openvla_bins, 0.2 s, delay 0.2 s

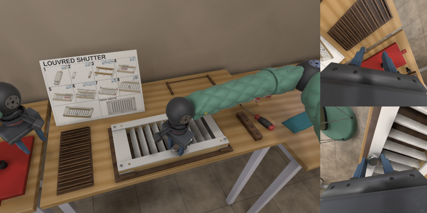R 61 162 782, 0 71 70, -73 -48 49, 40. L -427 127 690, -1 72 70, -52 59 -61, 50. Base. Camera 736, 1 -72 -70

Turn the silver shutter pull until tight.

128 128 128 128 68 70 93 128 128 128 128 128 128 116 128 128 128
